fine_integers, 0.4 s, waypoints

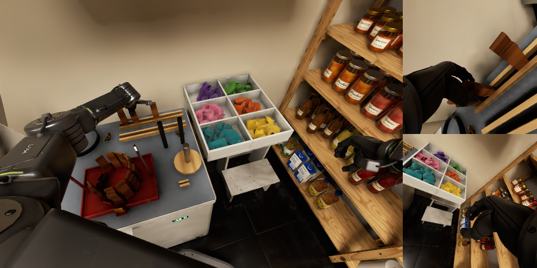R 454 -260 302, -1 1 -100, 99 17 -1, 26, tips 13 20 105, 19 59 105, 5 59 105, -8 34 56, -18 32 50. L 606 510 104, -13 20 -97, -83 -56 0, 27, tips 12 -19 104, 20 -60 106, 5 -59 105, -8 -34 56, -18 -32 50. Base. Head 17 52. Camera 126 22 718, 58 18 -79, 29 -96 0
45363,-25976,30206,-20170,-23971,-6,2645,1251,1985,10466,1949,5867,10486,499,5912,10498,-804,3377,5565,-1795,3248,4996,60576,50994,10438,-26576,14195,3223,2734,1200,-1948,10427,2010,-5963,10565,523,-5921,10527,-850,-3365,5560,-1789,-3248,4961,0,0,0,2990,9133

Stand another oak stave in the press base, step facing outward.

45374,-25986,30197,-20170,-23970,-10,2665,1265,1969,10468,1947,5873,10484,495,5843,10495,-805,3378,5576,-1775,3251,5002,60582,51007,10469,-26559,14189,3215,1843,1300,-2448,10427,2010,-5363,10565,523,-5421,10527,-861,-3372,5475,-1730,-3259,4907,-2,4,-1,2971,9133
